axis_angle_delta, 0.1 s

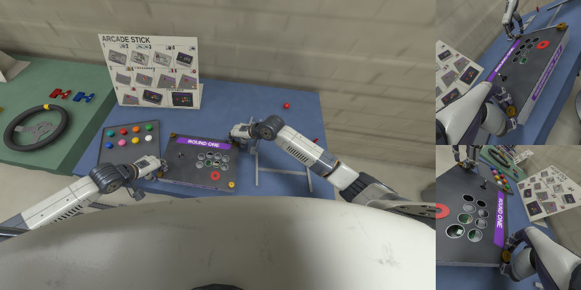R 466 -110 76, 1 0 -100, 58 82 0, 26, tips 15 26 125, 24 67 125, 7 68 125, -10 40 66, -21 39 60. L 336 235 76, 0 -1 -100, -77 63 0, 26, tips 16 -27 124, 23 -68 125, 6 -68 125, -10 -40 65, -21 -39 59. Base. Head -3 62. Camera 115 -3 728, 47 -2 -88, -5 -100 0

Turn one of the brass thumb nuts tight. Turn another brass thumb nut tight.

right position: 0.0 0.0 0.0; gripper: 2.2; thumb: 0.0 0.4 0.0; index: 0.0 -0.3 0.0; middle: 0.0 -0.3 0.0; little: 0.0 0.0 0.0
left position: 0.0 0.0 0.0; rotation: 0.57 -0.25 -0.79 0.2; gripper: 2.3; thumb: -0.1 -0.2 0.0; index: 0.0 0.3 0.0; middle: 0.0 0.3 0.0; ring: 0.0 0.0 0.1; little: 0.0 0.0 0.1
base: 0.0 0.0 0.0
